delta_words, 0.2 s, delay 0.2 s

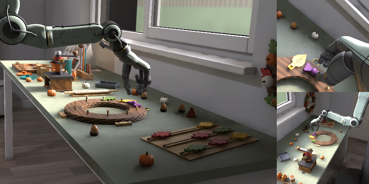R 0 292 1453, 0 100 0, 88 0 47, 24, tips 19 35 149, 30 77 150, 8 78 150, -13 48 79. Base. Camera 380, 1 20 98, 100 -5 0

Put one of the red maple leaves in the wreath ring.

R near 1t500500500i500500500m500500500r500500500 B500500467
